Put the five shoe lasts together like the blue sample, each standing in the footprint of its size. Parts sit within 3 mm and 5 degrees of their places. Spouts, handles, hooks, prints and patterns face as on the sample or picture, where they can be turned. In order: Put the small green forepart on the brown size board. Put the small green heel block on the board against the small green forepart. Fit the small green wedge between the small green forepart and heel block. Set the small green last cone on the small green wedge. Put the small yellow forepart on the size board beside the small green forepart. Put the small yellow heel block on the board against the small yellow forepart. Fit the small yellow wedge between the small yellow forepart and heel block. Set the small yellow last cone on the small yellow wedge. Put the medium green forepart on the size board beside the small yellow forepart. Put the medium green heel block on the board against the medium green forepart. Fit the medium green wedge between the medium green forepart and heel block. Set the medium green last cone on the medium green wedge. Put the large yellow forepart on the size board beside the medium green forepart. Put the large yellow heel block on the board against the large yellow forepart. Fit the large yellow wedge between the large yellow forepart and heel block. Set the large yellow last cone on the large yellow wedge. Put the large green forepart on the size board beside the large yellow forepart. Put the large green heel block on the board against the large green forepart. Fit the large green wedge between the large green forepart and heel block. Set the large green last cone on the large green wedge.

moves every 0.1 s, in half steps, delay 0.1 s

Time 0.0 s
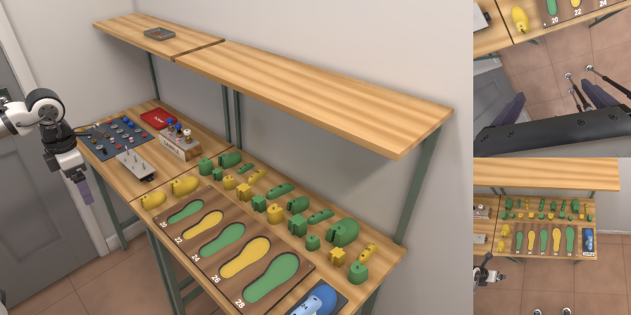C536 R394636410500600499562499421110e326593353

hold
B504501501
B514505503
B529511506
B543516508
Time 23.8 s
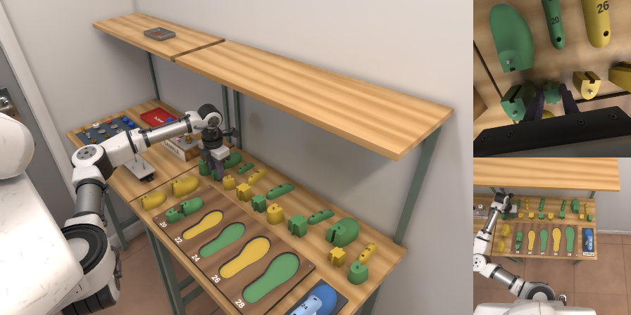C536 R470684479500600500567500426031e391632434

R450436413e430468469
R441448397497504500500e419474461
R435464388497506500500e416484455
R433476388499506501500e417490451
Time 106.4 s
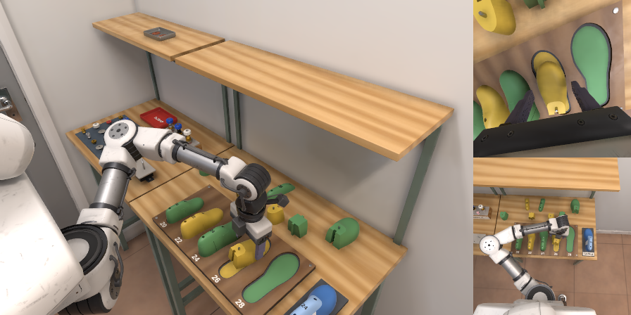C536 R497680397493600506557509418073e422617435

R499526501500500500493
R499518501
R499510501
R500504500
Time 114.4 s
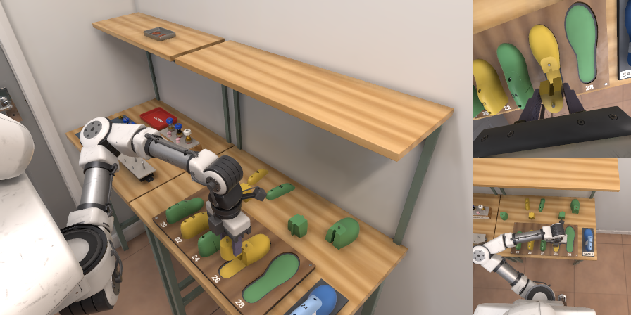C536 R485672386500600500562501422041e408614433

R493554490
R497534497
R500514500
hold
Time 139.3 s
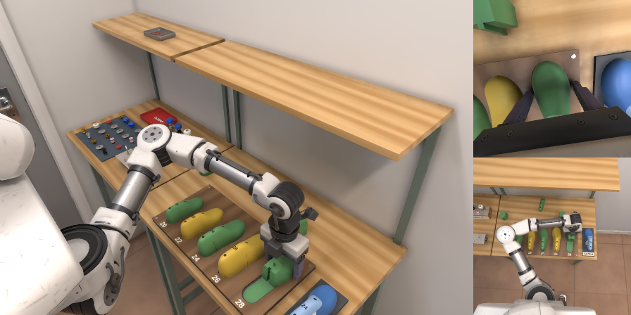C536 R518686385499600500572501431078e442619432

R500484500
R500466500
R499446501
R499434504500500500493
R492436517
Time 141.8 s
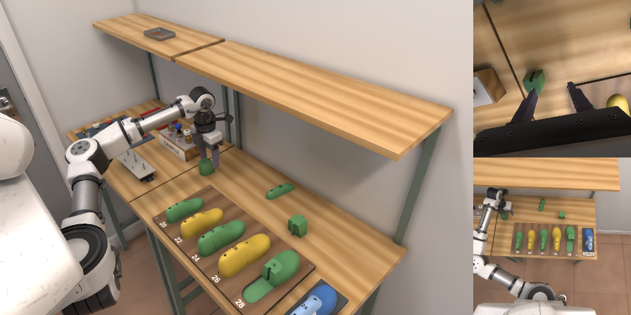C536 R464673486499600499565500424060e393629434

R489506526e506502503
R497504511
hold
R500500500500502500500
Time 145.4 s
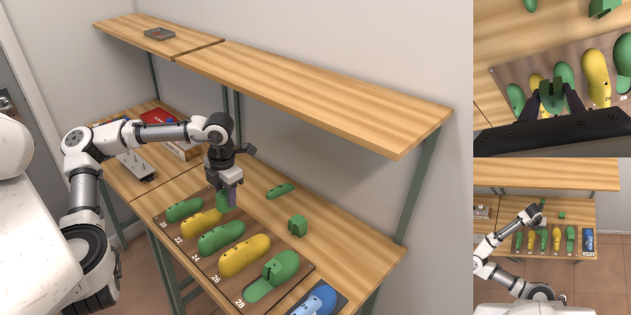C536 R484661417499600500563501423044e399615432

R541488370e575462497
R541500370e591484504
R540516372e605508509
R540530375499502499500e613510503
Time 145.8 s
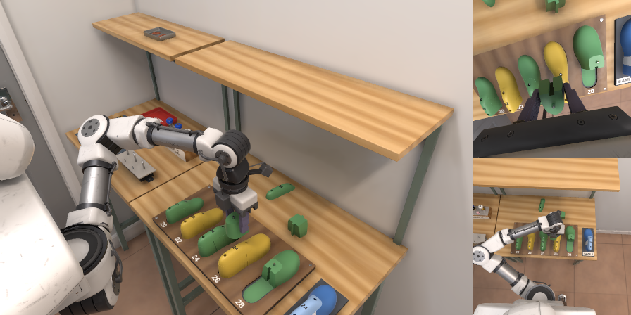C536 R493660392499600501563501423044e417611432

R534548392e610530503
R528562410e596536501
R519570443e565536501
R509566470e533522501
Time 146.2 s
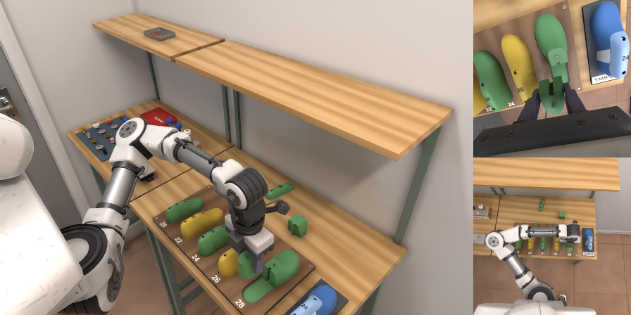C536 R499670371499600501563501422044e436617433

R503548489
R500532497
R500516500
hold
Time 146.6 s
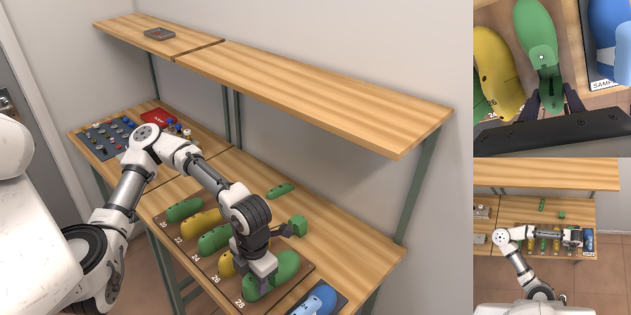C536 R500680369499600500563501422044e438619433

hold
hold
R501502501
R501506501499500501500
R501510501
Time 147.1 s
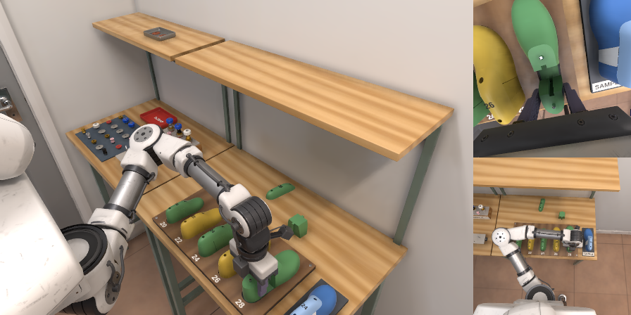C536 R500681369499600500563501422044e438620433

R499512501500500500510
R499510501
R500508500
hold
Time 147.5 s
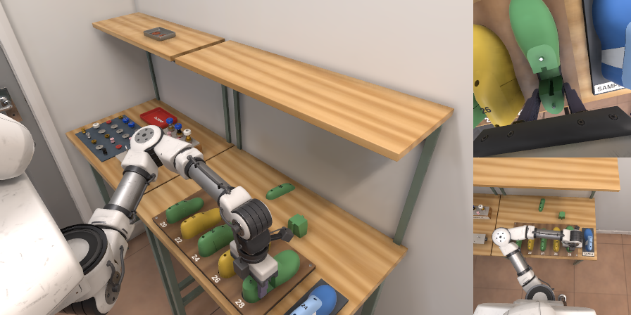C536 R500682369499600500563501422045e438621433

hold
hold
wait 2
R500486500
R500468500
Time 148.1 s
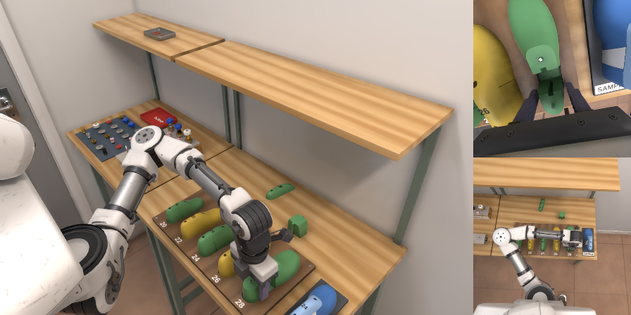C536 R500682369499600500563501422054e438621433

R500454500
R501450501501500501504
R504452504
R510458513e493478496
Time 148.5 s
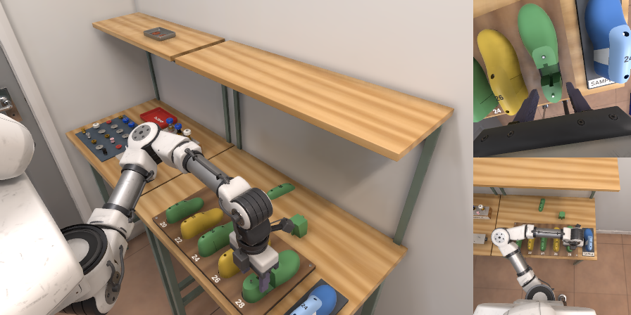C536 R500672369499600501563501422054e437617432

R523472533
R538484559500502500500
R554494582
R566502596500502500500e502520507
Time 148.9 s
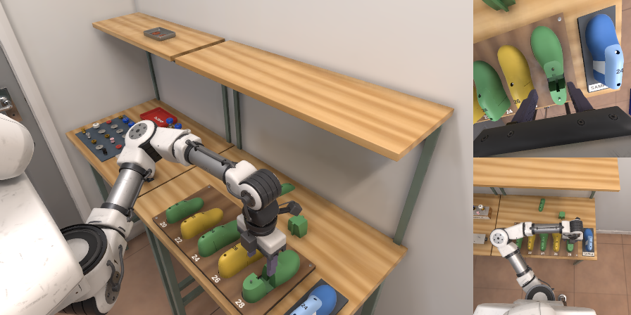C536 R507668380498600500562501421058e436617433

R570510603e510520504
R572514605e517522502
R570518606501502499500e521522501
R570520603e527520498
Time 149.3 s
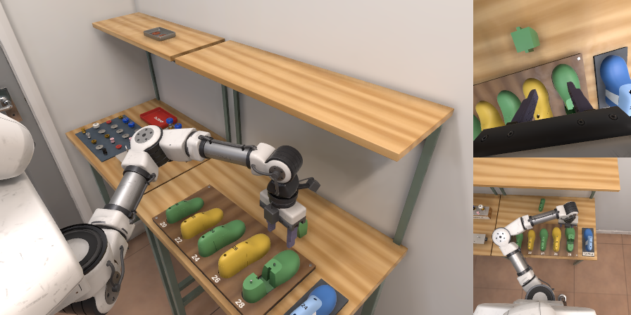C536 R521671401498600499561501421058e439622433

R561520592501502499500e528518497
R551518574501502499500e530514495
R532516547
R519514524
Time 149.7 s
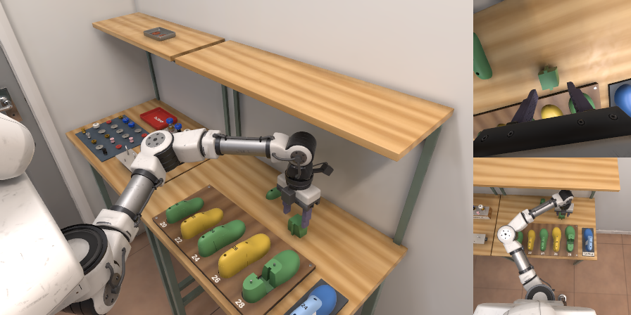C536 R531674416498600499560501420058e444625433

R509508508
hold
R500500500
hold
R500504500500500500494
R499522499
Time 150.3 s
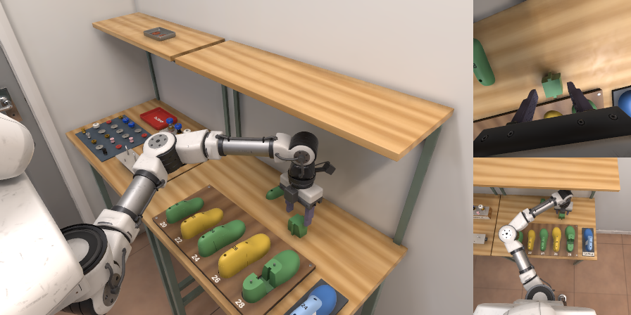C536 R532676418499600500560501420058e445626433

R499540499500502500500
R497544500
R500536500
R500522500
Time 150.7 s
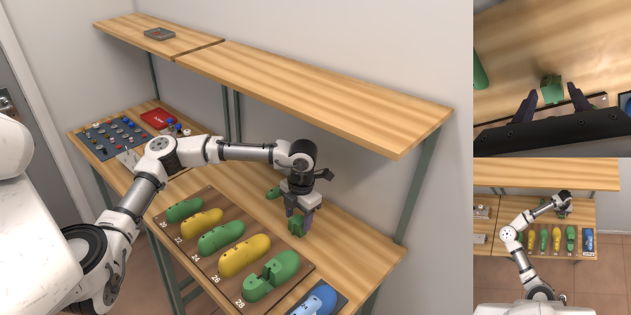C536 R532683417499600500559501420058e444630434

R500512500
R500506500500500500493
R500502500
R500500500500500500493
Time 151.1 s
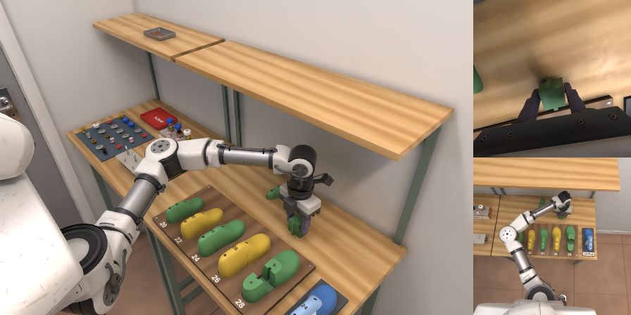C536 R532685417499600500559501420045e444631434

hold
R500498500500500500493
R499498499500500500504
R496490496
R493478487e493482499
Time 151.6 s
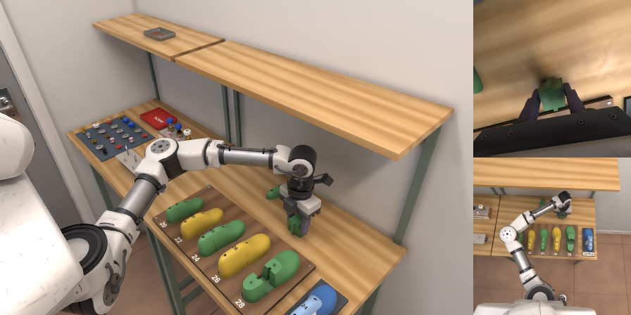C536 R532685417499600500559501420044e444631434

R482460469e487474499
R469448448e486466497
R456438427500498500500e477460498
R447436413e479460496
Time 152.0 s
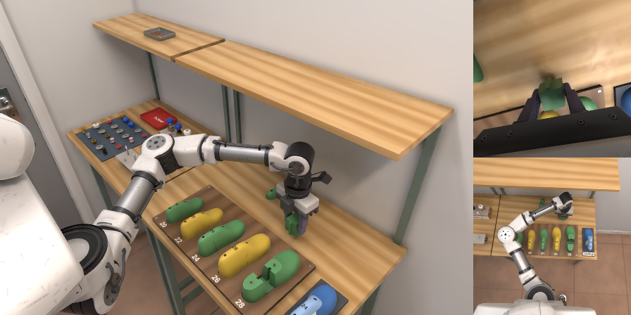C536 R528678411499600500559501420044e442627434

R441440405e480462495
R441450405e483466495
R443468404e490470493
R443484406499498501500e496476493
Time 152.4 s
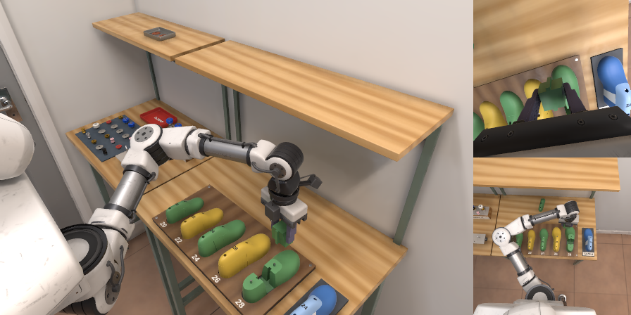C536 R516665391500600501560501420044e437617432

R450502416
R459514433
R475522457
R487522476
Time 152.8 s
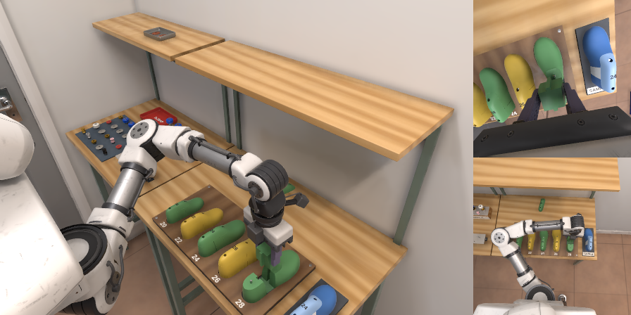C536 R506666375499600501561501421044e438616432

R494514492
R497506497
hold
hold
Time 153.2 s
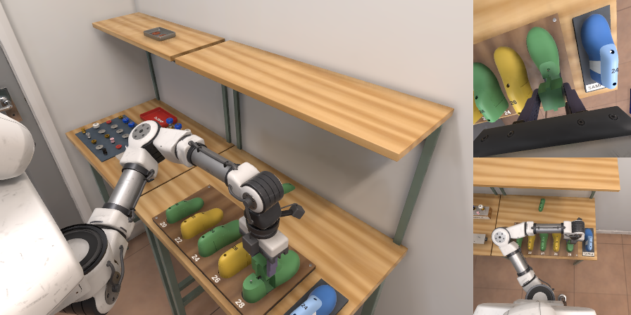C536 R505668373499600500561501421044e438616432

R503496500500502500500
R504496501
R501514501500502500500
R500538500
R500556500e502520507
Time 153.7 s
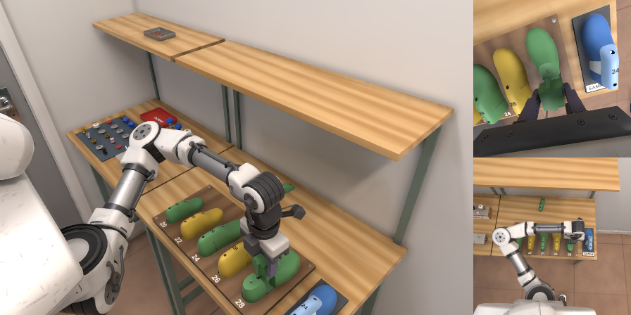C536 R506670374499600500560501420044e439617432

R500560500e503522506
R500548500e503522506
R500536500500500500510e502516504
R500522500
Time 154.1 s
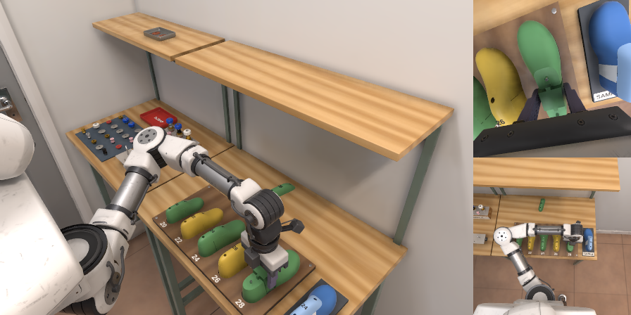C536 R506682374499600500560501420044e439622433

R500512500
hold
hold
hold
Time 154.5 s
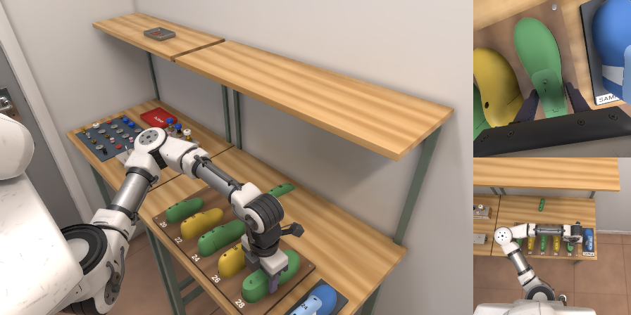C536 R506683373499600500560501420054e440623433

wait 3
R500486500
R500468500
R501452501
R502448504500500500494
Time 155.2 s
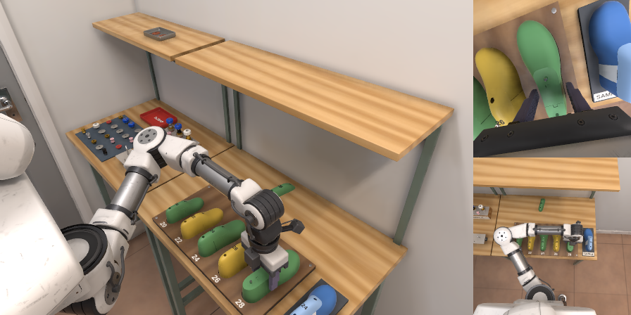C536 R506678374499600500560501420054e439620433

R505452518
R508462538500502500500
R514474569e469498506
R520486594500502500500e463506509
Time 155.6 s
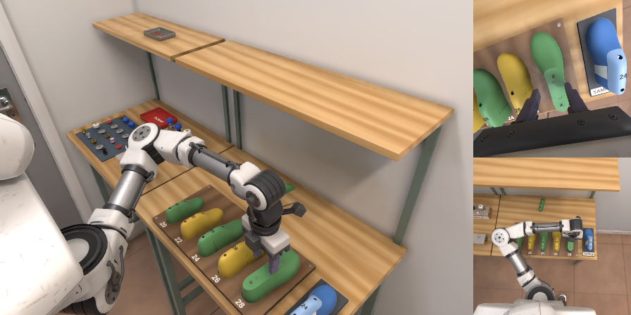C536 R507670379499600500559501419048e437619433

R524494611500504500500e465514511
R525502618500504500500e473522510
R527508623500504500500e480522509
R528514621501504499500e487522507
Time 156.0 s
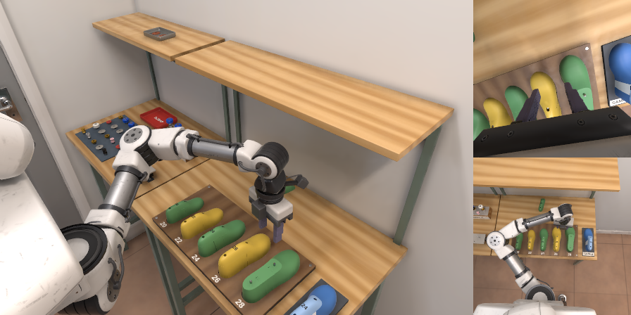C536 R512669404499600499557500418048e429622435

R527518623501504499500e494522506
R527520623501504499500e502520504
R527520623503504500500e511520503
R528522621503504500500e521518501
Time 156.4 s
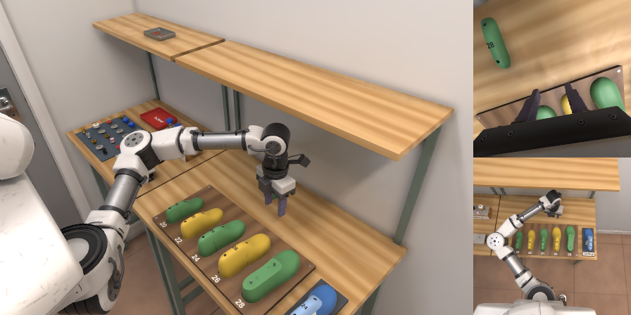C536 R518673429499600499555500416048e429627436

R528524621500504500500e528518499
R527524620501504499500e532514498
R525522604
R520520583503502500500
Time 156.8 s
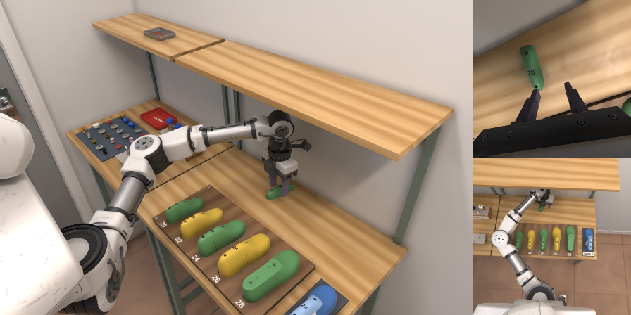C536 R522678453499600499552500415048e435630436

R515516553
R509512528
R504506510
hold
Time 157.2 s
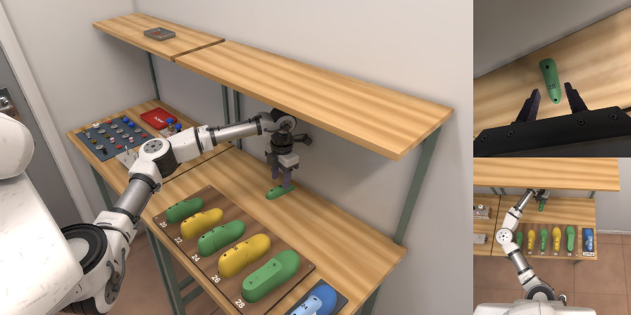C536 R524680461499600499552500415048e439632435

hold
hold
R500522500500502500496
R500542500
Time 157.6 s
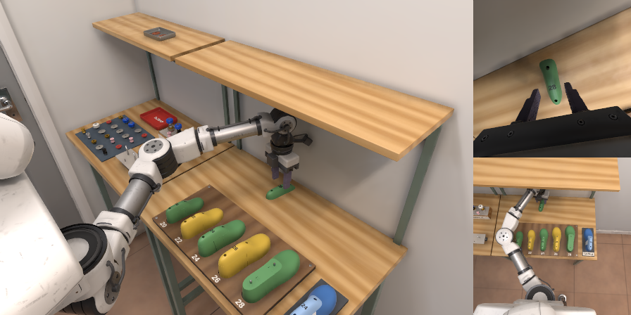C536 R524682461499600500552501414048e439633436

R500548500
R501534499500500497500e494510503
R500522500500500497496e497506503
R500512500
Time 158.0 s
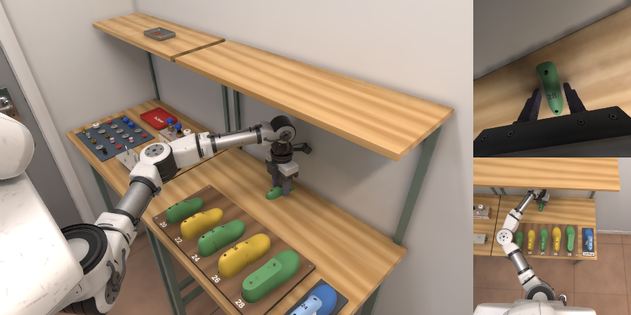C536 R524689461500600500551500414040e438636436

R500504500500500500496
hold
R500500500500500500496
hold
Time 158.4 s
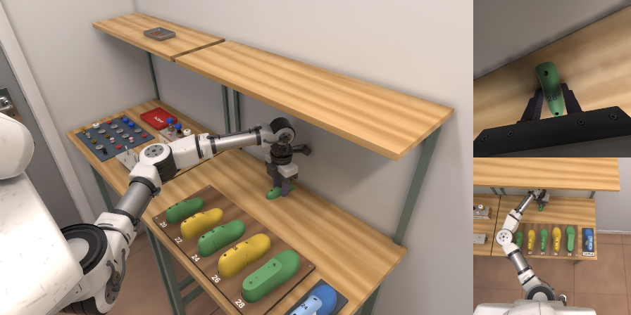C536 R524690460500600500551500414034e438637436

R500500500500500500496
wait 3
R498490493
R497480483
R491468458500498500500
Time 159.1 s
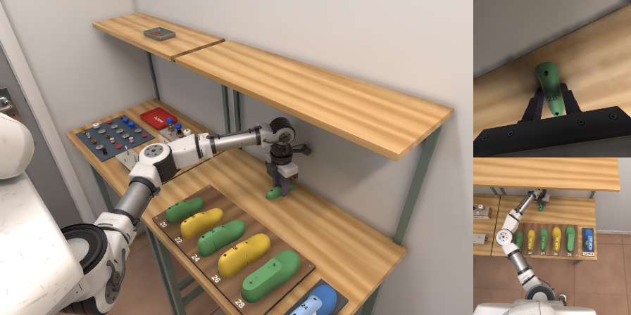C536 R524688459500600500551500414034e437636436

R483460428
R477454397500496500500e465468502
R472450379499494501500e466466501
R469450368499494501500e470468499
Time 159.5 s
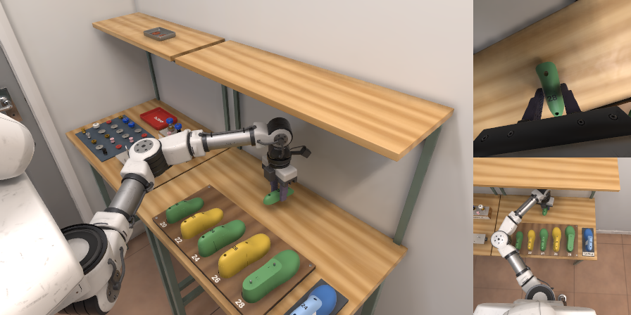C536 R521681444500600501553501415034e432632437

R467450366499496501500e480470498
R467456366499496501500e489468495
R470460366499494501500e498466493
R472468365497494500500e508468491
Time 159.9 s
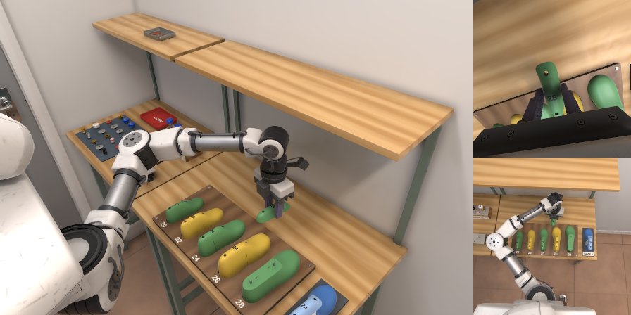C536 R514670414499600501557501418034e428624436

R469476365497494500500e515472490
R469490365499496501500e524476490
R470502369499496501500e534478488
R475512385499496501500e538482489
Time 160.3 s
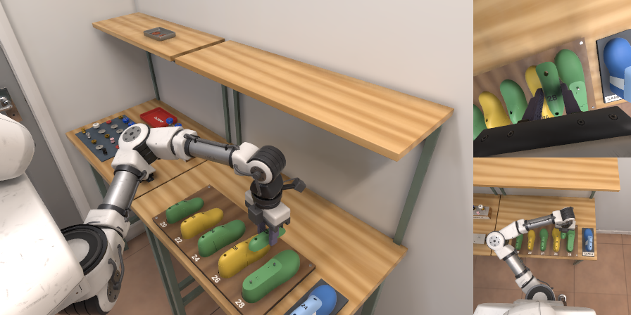C536 R508668387499600501559501420034e432618434

R480516406497496500500e535488489
R487520438
R492518468
R498510487
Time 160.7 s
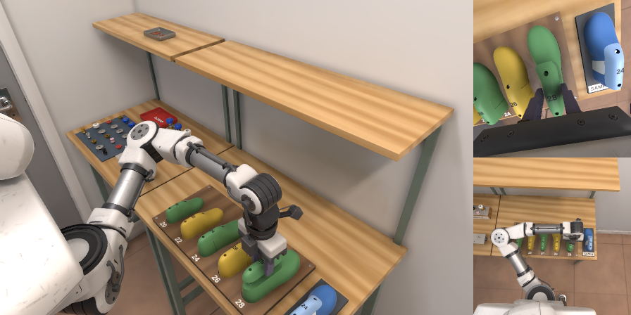C536 R504671373499600500561501421034e437617432

R498504496
hold
hold
R503502503501500501490
R506504503
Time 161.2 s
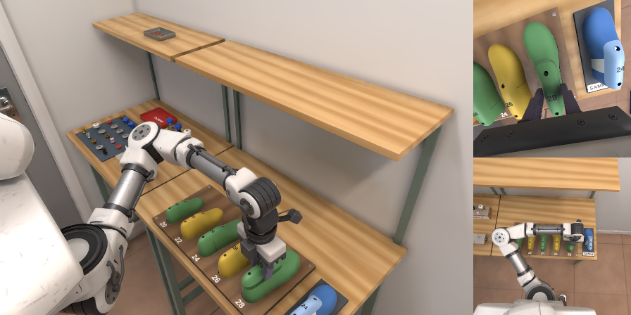C536 R504672373499600500561500421034e438617432

R504508501
R501510501
R501512501
R501512501
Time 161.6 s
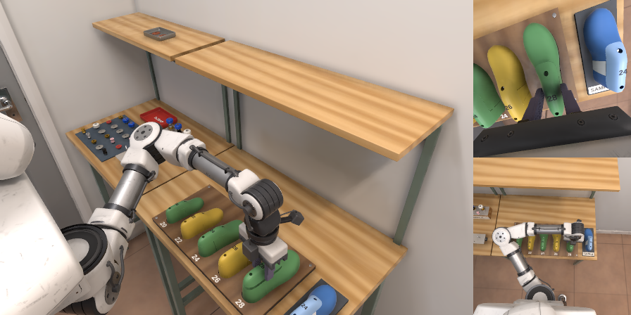C536 R505673373499600501561501421034e439618432

R501516501
R501524501
R503530503
R503528503
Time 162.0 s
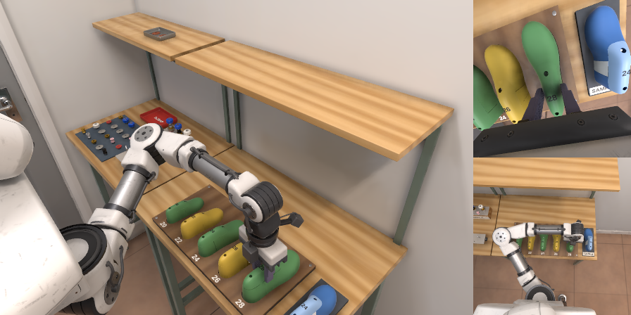C536 R505675373498600500561501421034e439619433

R503530503
hold
R500524500
R499516499
R499510499
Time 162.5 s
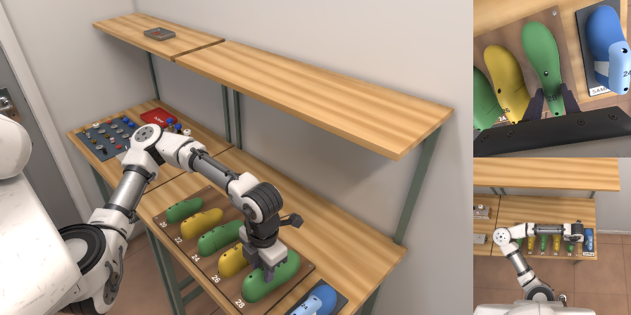C536 R505675373499600500561501421033e439619433

R499504499500500500511
R499502499
hold
R500500500
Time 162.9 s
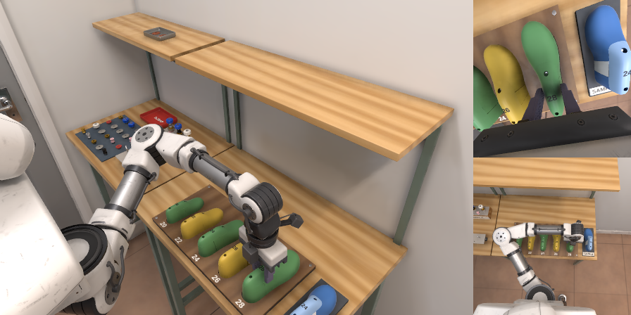C536 R505675373499600500561501421034e439619433

hold
hold
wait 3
R500486500
R499468499500500500540
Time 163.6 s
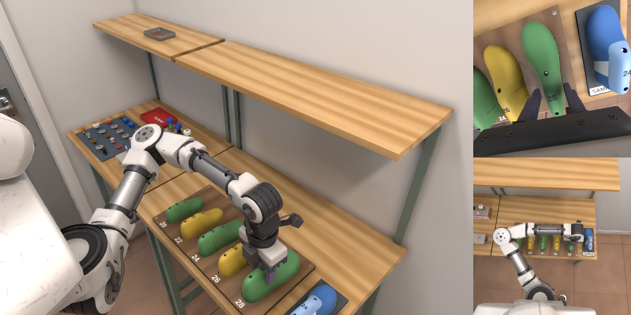C536 R505675373499600500561501421044e439619433

R496450496500500500540e494472492
R488444489500500500540
R473442474500500500540
R452444457500500500540
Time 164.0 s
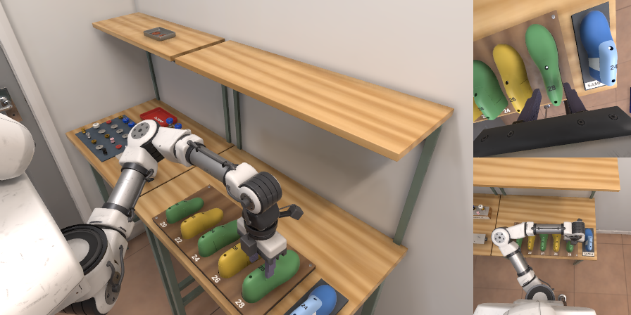C536 R503665371499600500561501421051e437613431

R432446441500500500532
R421450432
R424458435e504484493
R437464445e515496495
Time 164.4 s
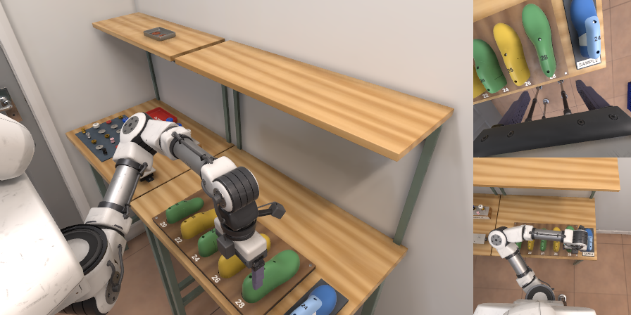C536 R490654359500600501561501421090e435607429

R460470464
R478478482
R491488492
R497496497
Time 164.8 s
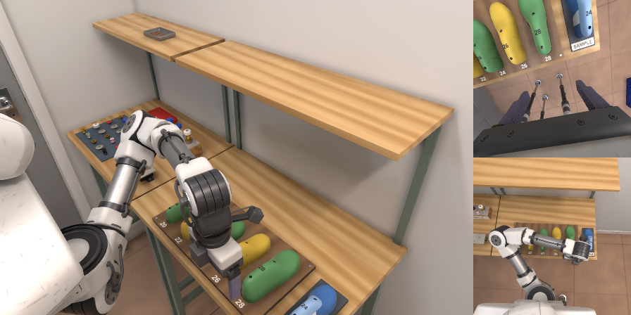C536 R482648353499600501561501421090e437606428

hold
hold
hold
hold
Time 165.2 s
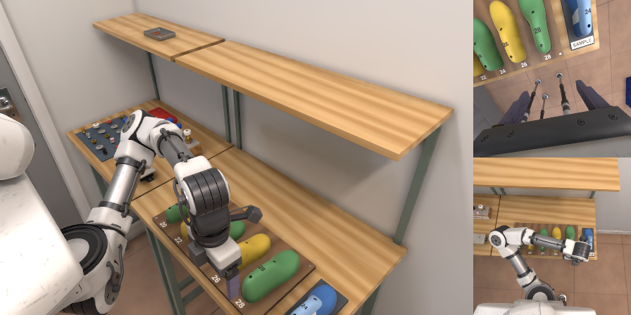C536 R482648353499600500561501421090e437606428

hold
hold
hold
hold
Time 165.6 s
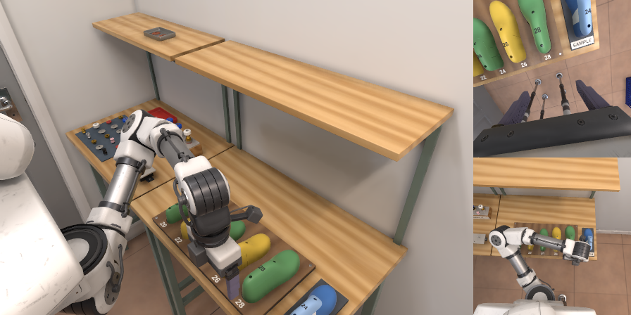C536 R482648353499600500561501421090e437606428

done
